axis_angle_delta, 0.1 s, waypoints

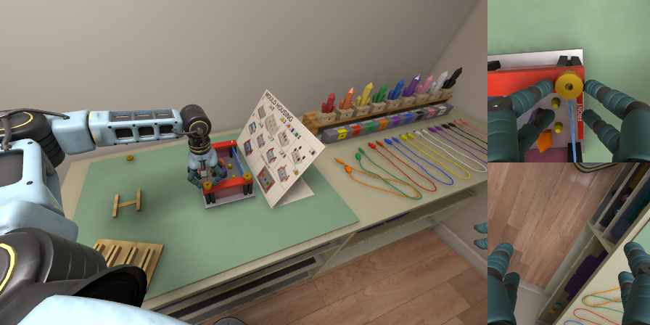R 431 -339 274, 0 0 -100, 24 97 0, 112, tips 19 -66 131, 19 66 131, -19 66 131, -19 -66 131. L 434 326 118, 0 0 -100, -63 78 0, 31, tips 19 24 131, 19 -24 131, -19 -24 131, -19 23 131. Base. Head 27 45. Camera 126 37 603, 63 32 -71, 45 -89 0

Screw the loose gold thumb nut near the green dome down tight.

right position: 0.0 0.1 -0.1; rotation: 0.99 -0.16 0.03 0.1; index: 0.0 0.0 0.0; middle: 0.0 0.0 0.0; ring: 0.0 0.0 0.0
left rotation: -0.24 0.19 -0.95 0.5; gripper: 2.4; thumb: 0.0 -0.5 0.0; index: 0.0 0.6 0.0; middle: 0.0 0.5 0.0; ring: 0.0 -0.5 0.0
base: 0.0 0.0 0.0
head: 0.6 0.0
